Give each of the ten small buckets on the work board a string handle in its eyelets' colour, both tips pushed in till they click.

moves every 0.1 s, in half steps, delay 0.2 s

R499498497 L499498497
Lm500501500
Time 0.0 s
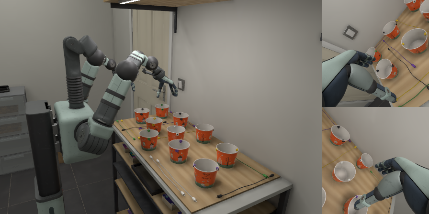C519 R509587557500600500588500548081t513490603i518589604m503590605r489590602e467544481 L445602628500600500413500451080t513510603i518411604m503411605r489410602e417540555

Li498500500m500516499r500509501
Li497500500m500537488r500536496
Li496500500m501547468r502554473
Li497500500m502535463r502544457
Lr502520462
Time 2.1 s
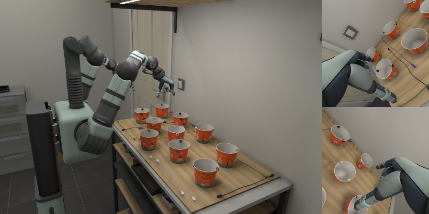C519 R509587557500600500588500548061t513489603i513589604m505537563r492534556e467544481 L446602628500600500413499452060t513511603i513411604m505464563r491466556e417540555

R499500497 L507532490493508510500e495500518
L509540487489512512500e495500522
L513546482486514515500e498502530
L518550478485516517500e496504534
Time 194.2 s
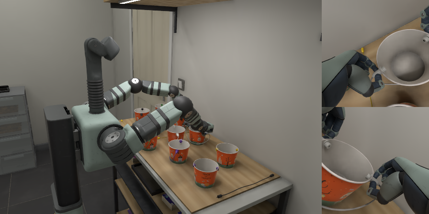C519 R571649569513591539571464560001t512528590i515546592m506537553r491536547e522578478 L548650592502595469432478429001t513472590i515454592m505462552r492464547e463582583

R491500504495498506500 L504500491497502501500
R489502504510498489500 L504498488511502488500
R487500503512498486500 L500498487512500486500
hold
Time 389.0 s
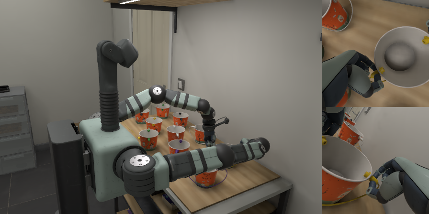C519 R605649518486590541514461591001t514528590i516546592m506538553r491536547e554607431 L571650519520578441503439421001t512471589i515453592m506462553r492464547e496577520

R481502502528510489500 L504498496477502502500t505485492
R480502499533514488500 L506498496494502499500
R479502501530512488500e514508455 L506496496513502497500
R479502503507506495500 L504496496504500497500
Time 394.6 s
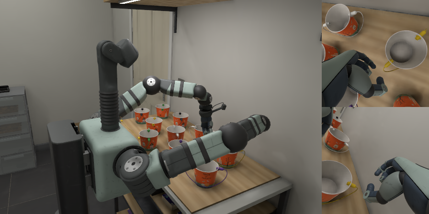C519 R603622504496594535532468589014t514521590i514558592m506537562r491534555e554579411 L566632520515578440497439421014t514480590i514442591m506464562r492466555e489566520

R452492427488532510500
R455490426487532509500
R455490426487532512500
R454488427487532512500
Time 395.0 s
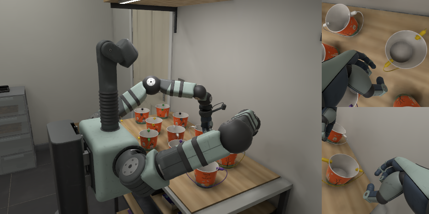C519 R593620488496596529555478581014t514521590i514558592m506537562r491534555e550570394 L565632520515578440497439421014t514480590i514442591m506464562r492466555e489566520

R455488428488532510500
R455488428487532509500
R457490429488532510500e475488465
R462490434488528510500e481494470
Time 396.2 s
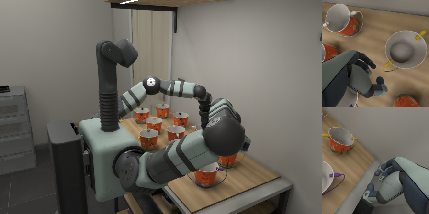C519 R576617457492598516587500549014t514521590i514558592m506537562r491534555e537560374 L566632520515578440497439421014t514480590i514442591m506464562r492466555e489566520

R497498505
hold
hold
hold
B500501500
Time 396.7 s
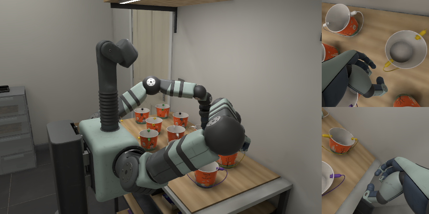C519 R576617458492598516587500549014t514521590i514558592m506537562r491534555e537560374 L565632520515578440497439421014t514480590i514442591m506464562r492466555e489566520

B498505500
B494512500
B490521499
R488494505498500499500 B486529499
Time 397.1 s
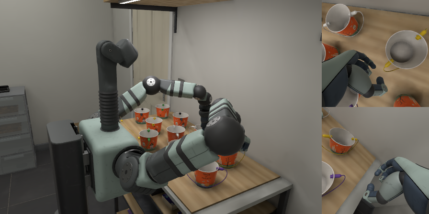C519 R576617458491598516587500549014t514521590i514558592m506537562r491534555e537560375 L565632520515578440497439420014t514480590i514442591m506464562r492466555e489566521

B482536499
B479543500
B476549499
B474554499
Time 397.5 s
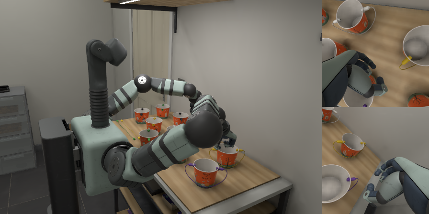C519 R565617465492599515587500549014t514521590i514558592m506537562r491534555e526560382 L555632527515578440497439421014t514480590i514442591m506464562r492466555e478566528

B472558499
R497498501 B471562499
B470564499
B469564499
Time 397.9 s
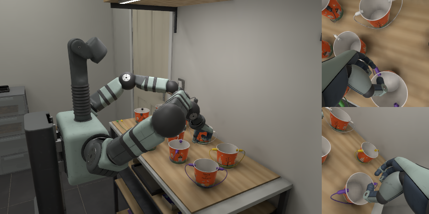C519 R542617481492598515587500549014t514521590i514558592m506537562r491534555e505560396 L532632542515578440497439421014t514480590i514442591m506464562r492466555e458566542

B469564499
B470563499
B471561499
B472557499
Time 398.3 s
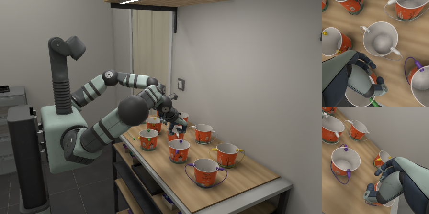C519 R520617496492599515587500549014t514521590i514558592m506537562r491534555e481560413 L510632558515578439496439421014t514480590i514442591m506464562r492466555e434566559

B475553499
R499500497 B477548499
B480541499
B483534499
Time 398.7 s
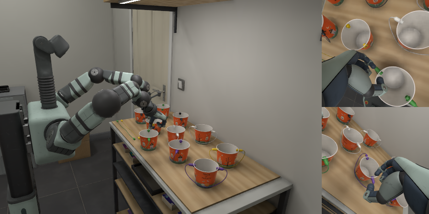C519 R495617513492599515587500548014t514521590i514558592m506537562r491534555e458560428 L485632575515578439496439421014t514480590i514442591m506464562r492466555e412566574

B488527500
B491519500
B495510500
hold
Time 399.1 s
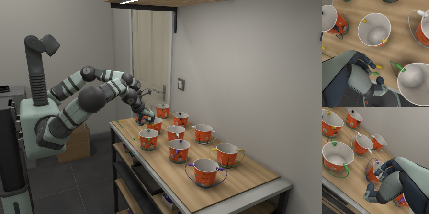C519 R484617521492599515588500548014t514521590i514558592m506537562r491534555e444560438 L474632583514578439496439421014t514480590i514442591m506464562r492466555e398566584

L501498494
hold
hold
hold
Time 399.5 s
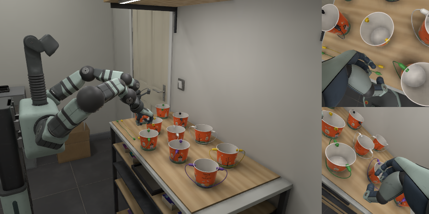C519 R482617522492599515588500548014t514521590i514558592m506537562r491534555e442560439 L472632584514578439496439421014t514480590i514442591m506464562r492466555e396566585

hold
hold
hold
hold
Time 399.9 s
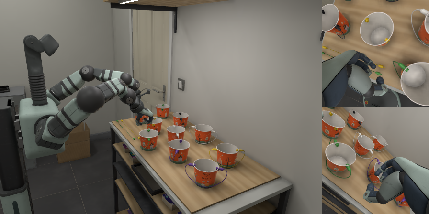C519 R482617522492599515588500548014t514521590i514558592m506537562r491534555e442560439 L472632584514578439496439421014t514480590i514442591m506464562r492466555e396566585

L492500498504508496500t500504500i500496500
L486502497510518494500t499507500i499493500
L479502496513524491500t498510501i499490500
L478506495517528488500t499511503i499489503
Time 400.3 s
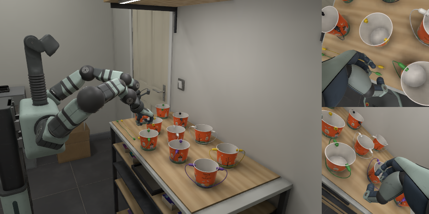C519 R482617522492598515588500548014t514521590i514558592m506537562r491534555e442560439 L472632583513579441492441420017t514482590i514440591m506464562r492466555e395566586

L476506495520532488500t499511507i499489507
L477506493520534488500t500511510i499489510
L477506493520532488500t502511511i500490511
L477506493518532487500t501509507i500491506
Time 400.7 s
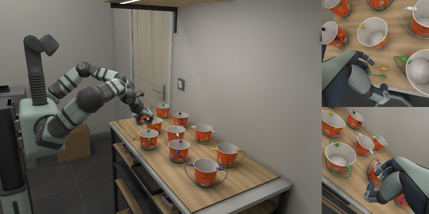C519 R482617522492599515588500548014t514521590i514558592m506537562r491534555e442560439 L467634583508586449470453417037t512495595i512426597m506464562r492466555e390561589

L477506493517532488500t501505503
L476506495519532489500t499503500
L476508495520532488500t499502500
L477506493520532488500
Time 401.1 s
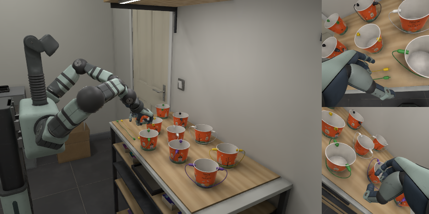C519 R482617522492598515588500548014t514521590i514558592m506537562r491534555e442560439 L463635582505591458450466420053t513505604i512415605m506464562r492466555e384557592

L476506495520532488500
L476506495520532488500
L476508495517532488500
L479506494517530488500
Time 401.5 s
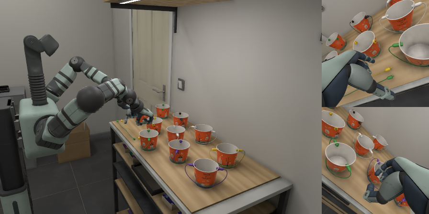C519 R482617522492598515588500548014t514521590i514558592m506537562r491534555e442560439 L458637581505596473427485433055t512507604i512415605m506464562r492466555e379554594

L480506495514526489500
L484504496511520492500
L490502497506510496500
hold
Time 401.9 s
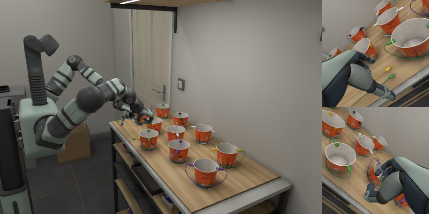C519 R482617522492599515588500548014t514521590i514558592m506537562r491534555e442560439 L455639580508598482415497447055t512507604i512415605m506464562r492466555e375553596

hold
hold
L498526504
L498558504500502500500
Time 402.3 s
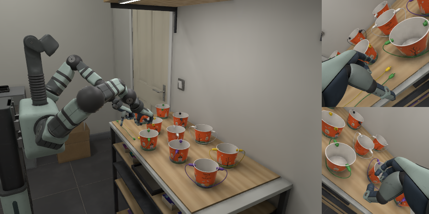C519 R482617522492599515588500548014t514521590i514558592m506537562r491534555e442560439 L454639579508598485413500451055t512507604i512415605m506464562r492466555e374553596

L498584504
L498594504e546556519
L498582504e541552516
L497562501
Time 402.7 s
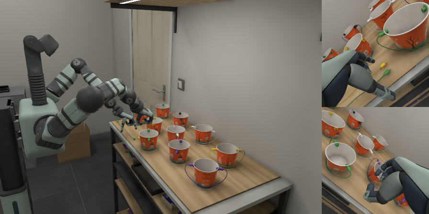C519 R482617522492599515588500548014t514521590i514558592m506537562r491534555e442560439 L454652580508599485412500452055t512507604i512415605m506464562r492466555e380558598

L491538496
L484524492
L477510488
L471498486
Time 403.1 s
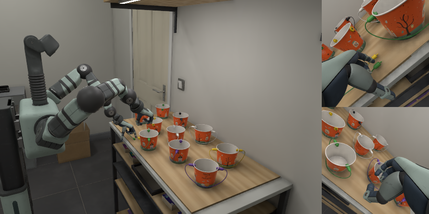C519 R482617522492599515588500548014t514521590i514558592m506537562r491534555e442560439 L454664580508599485412500452055t512507604i512415605m506464562r492466555e386566600

L480476490
L494464499t500498500i500504500
L501472503t500495499i500508496
L504486504t500492495i500510492
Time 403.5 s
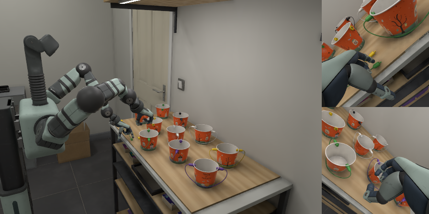C519 R482617522492599515588500548014t514521590i514558592m506537562r491534555e442560439 L450662578508599485412500452055t512507604i512415605m506464562r492466555e386564599

Lt500490490i500510488
L503500504t500490488i501509490
L502500501t500489490i501509494
L502498501t501489494i501510498
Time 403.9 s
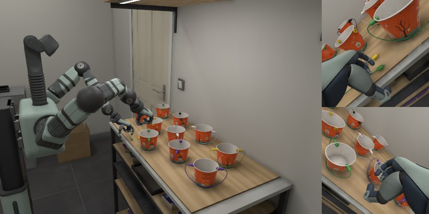C519 R482617522492599515588500548014t514521590i514558592m506537562r491534555e442560439 L451660578508599485412500452037t513496598i512429595m506464562r492466555e384562599

L502498501t501490498i500505500
L501500503t501495499i501505500
L501500503t500498500i500504500
L501498503
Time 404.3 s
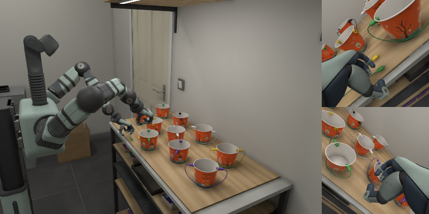C519 R482617522492599515588500548014t514521590i514558592m506537562r491534555e442560439 L452660579508599485412500452020t514484591i514438591m506464562r492466555e384563599

L501498503t500499500i500502500
L501500503t500497500
L501500503t500499500i500502500
L501498503t500496499i501506498m500500498r500500499
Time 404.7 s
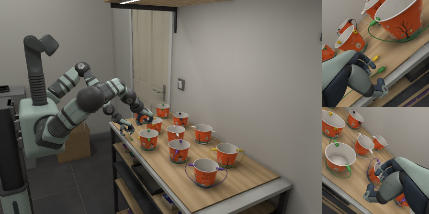C519 R482617522492599515588500548014t514521590i514558592m506537562r491534555e442560439 L452660579508599485412500452016t514482590i514442591m506464562r492466555e384563599

L501498503t501498500i500499500m499500500r500500501
L502498501i500498500
Lm500500501r500500501
hold
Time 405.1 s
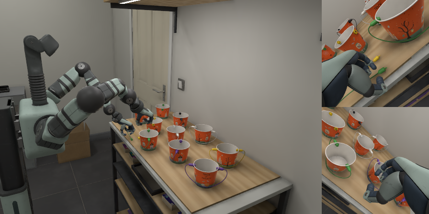C519 R482617522492599515588500548014t514521590i514558592m506537562r491534555e442560439 L453660580508599485412500452012t514479590i515444591m505464562r492466555e384563599

hold
hold
hold
L497498501
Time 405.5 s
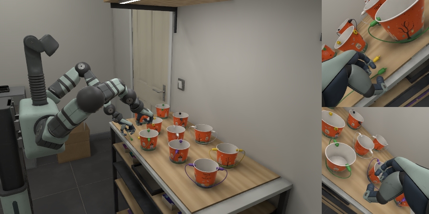C519 R482617522492599515588500548014t514521590i514558592m506537562r491534555e442560439 L453660580508599485412500452013t514479590i514442591m505464562r492466556e385563599

hold
hold
L504508504500508500500
L512518511500514500500
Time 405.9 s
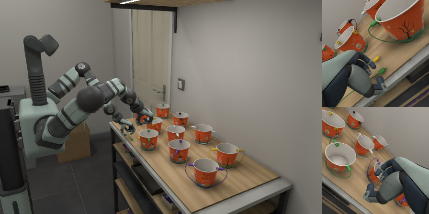C519 R482617522492599515588500548014t514521590i514558592m506537562r491534555e442560439 L453660580508599485412500452013t514479590i514442591m505464562r492466556e384563599

L518526513498518499500
L518530513499518497500
L511530510501512498500
L503528504
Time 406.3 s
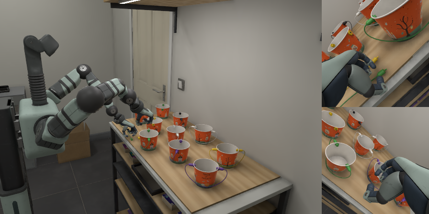C519 R482617522492599515588500548014t514521590i514558592m506537562r491534555e442560439 L456664582506598484408499461013t514479590i514442591m505464562r492466556e385567602

L498516499
hold
hold
hold
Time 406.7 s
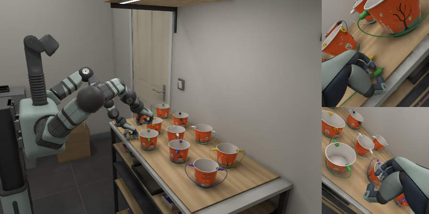C519 R482617522492599515588500548014t514521590i514558592m506537562r491534555e442560439 L458669582506599484407500464013t514479590i514442591m505464562r492466556e387571604

L498500499
Lt500498500i500501500
L498500499t500495500i500504501
hold
Li500505500
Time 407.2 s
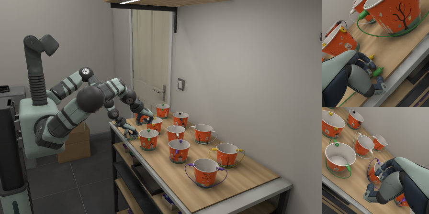C519 R482617522492599515588500548014t514521590i514558592m506537562r491534555e442560439 L458669582506598484407500464012t515478591i514443591m505464562r492466556e387571604

Li501505500
Lt500499500i501505500
Lt500498500i501505500
Lt500498500i500505500
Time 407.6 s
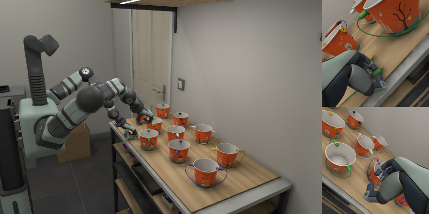C519 R482617522492599515588500548014t514521590i514558592m506537562r491534555e442560439 L458669582506598484407500464004t515474591i515449592m505464562r492466556e387571604

Lt500502500i500501500
Lt501498498i501504497m500500499r500500499
Lt501493496i502508495m500500497r500500497
Lt501489495i502510494
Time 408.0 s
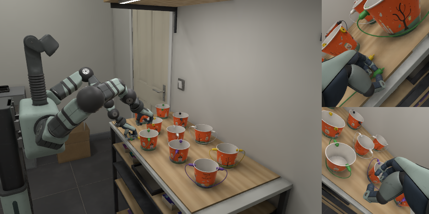C519 R482617522492599515588500548014t514521590i514558592m506537562r491534555e442560439 L458669582506598484407500464003t514473591i515452593m505464562r492466556e387571604

R496498503501498498500 Li501508495m500500497
R501498512501492494500 L497488501t501489495i501510495m500500497r500500498
R504498524501484489500 L496472500r500500498
R504498536502476483500 L498446499m500500497r500500498
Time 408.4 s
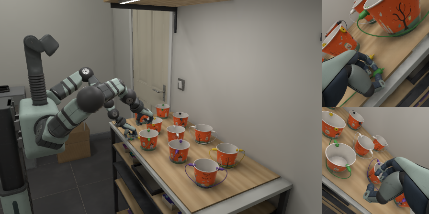C519 R482617523492599515587499549014t514521590i514558592m506537562r491534555e442560439 L458669582506598484407500464001t515472590i516453591m505464559r492466553e387571604

R505498543502472479500 L498424499r500500498
R504500545503470477500 L498404499e460454495
R501500543504468475500 L496394500498500499500m500500498r500500498e452454498
R496500543504468475500 L496396500488498492500e443464512
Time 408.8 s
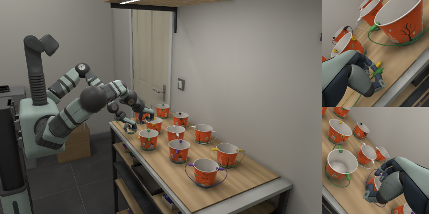C519 R484617530502599516576488564014t514521590i514558592m506537562r491534555e444561442 L458657582506598484407500464001t515472590i516454592m505464556r492466550e383565603

R495500542502470474500 L496402498477494484500
R491502540503470472500 L494406499470492480500i502510494m500499499r500499499
R486502540505470473500 L493408501470492480500
R484502537505470473500 L491408500470492480500
